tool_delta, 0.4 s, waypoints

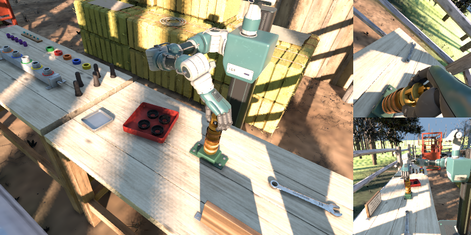R 172 545 618, -1 100 0, 84 1 -54, 39, tips 15 21 124, 22 74 125, 4 76 126, -12 68 122, -28 71 109. Base. Camera 731, 3 65 76, 100 -5 0

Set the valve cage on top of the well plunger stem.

R498501500500500596485t502522494i499486497m500491498r500500500l500500500 B500500500
